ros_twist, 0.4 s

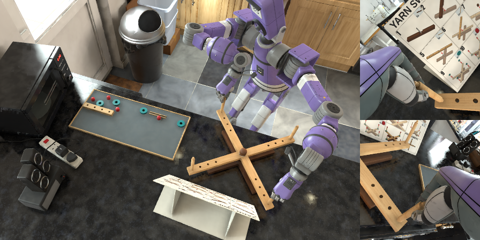R 402 56 181, 0 -1 -100, 100 5 0, 3, tips 15 33 125, 16 58 126, 7 45 63, -10 43 56. L 586 546 184, 0 0 -100, -99 -11 0, 3, tips 15 -34 124, 16 -59 125, 6 -45 63, -10 -43 56. Base. Camera 1166 622 1345, -36 -43 -82, -77 64 1

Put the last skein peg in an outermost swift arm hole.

right_twist: {linear: {x: 0.000, y: 0.000, z: -0.003}, angular: {x: 0.00, y: 0.00, z: 0.00}}
right_gripper: {position: 0.000}
right_thumb: {thumb_x: 0.000, thumb_y: 0.000, thumb_z: 0.000}
right_index: {index_x: 0.000, index_y: 0.000, index_z: 0.000}
right_middle: {middle_x: 0.000, middle_y: 0.000, middle_z: 0.000}
right_ring: {ring_x: 0.000, ring_y: 0.000, ring_z: 0.000}
left_twist: {linear: {x: 0.000, y: 0.000, z: -0.009}, angular: {x: 0.00, y: 0.00, z: 0.00}}
left_gripper: {position: 0.000}
left_thumb: {thumb_x: 0.000, thumb_y: 0.000, thumb_z: 0.000}
left_index: {index_x: 0.000, index_y: 0.000, index_z: 0.000}
left_middle: {middle_x: 0.000, middle_y: 0.000, middle_z: 0.000}
left_ring: {ring_x: 0.000, ring_y: 0.000, ring_z: 0.000}
cmd_vel: {linear: {x: 0.000, y: 0.000}, angular: {z: 0.000}}
